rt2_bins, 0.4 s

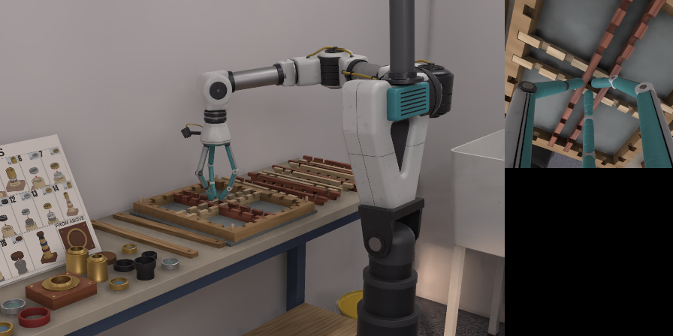R 560 -16 55, -2 2 -100, -4 -100 -1, 13, tips 0 -16 199, 11 5 198, -10 6 199. Base. Camera -865 1458 689, 64 -72 -26, -75 -66 0

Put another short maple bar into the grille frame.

0 140 75 139 125 125 128 222 128 127 129 130 130 129 126 130 128 128 128 128
